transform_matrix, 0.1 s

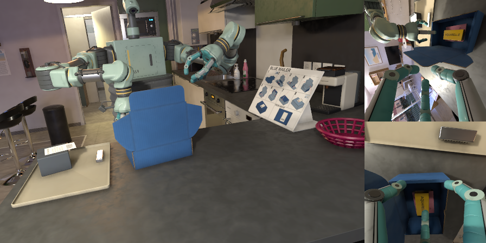R 482 -222 120, 0 0 -100, -79 62 0, 88, tips 0 -52 147, 45 26 147, -45 26 147. L 595 15 321, -7 -81 -58, -44 55 -71, 29, tips 0 23 147, 20 -11 146, -19 -11 146. Base. Camera 1443 -477 451, -85 43 -30, 48 87 -9
right matrix: -0.618 -0.786 0.004 0.482 -0.786 0.618 0.002 -0.222 -0.004 -0.002 -1.000 0.120; gripper: 0.088; thumb: 0.000 -0.052 0.147; index: 0.045 0.026 0.147; middle: -0.045 0.026 0.147
left matrix: -0.896 -0.439 -0.071 0.595 -0.205 0.549 -0.810 0.015 0.395 -0.711 -0.582 0.321; gripper: 0.029; thumb: 0.000 0.023 0.147; index: 0.020 -0.011 0.146; middle: -0.019 -0.011 0.146
base: 0.000 0.000 0.000

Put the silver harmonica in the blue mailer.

right matrix: -0.835 -0.550 0.004 0.474 -0.550 0.835 0.001 -0.266 -0.004 -0.001 -1.000 0.123; thumb: 0.000 -0.053 0.147; index: 0.045 0.027 0.147
left matrix: -0.896 -0.439 -0.071 0.595 -0.205 0.549 -0.810 0.016 0.395 -0.711 -0.582 0.322; gripper: 0.030; index: 0.020 -0.012 0.146; middle: -0.020 -0.011 0.147
